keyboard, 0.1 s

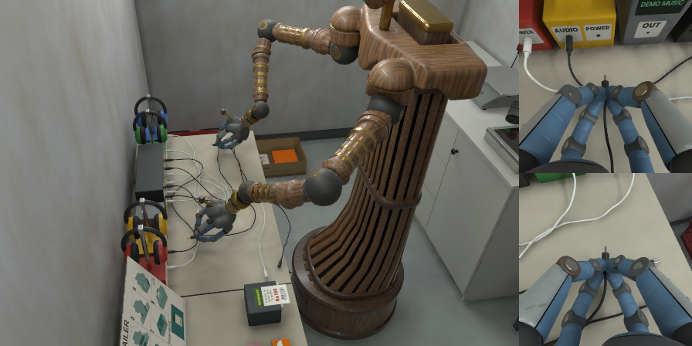R -182 1323 1848, -69 72 8, 59 49 64, 6, tips 0 -12 179, 11 0 179, 1 14 180, -15 -2 180. L -224 1323 1243, -69 72 -7, -57 -49 66, 5, tips 0 12 177, 9 0 177, 3 -12 178, -12 3 179. Base. Camera 1381, 0 63 77, 100 -1 0

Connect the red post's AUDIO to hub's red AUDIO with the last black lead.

R> a4 r9 s8 x5 L> d4 r6 s5 x5
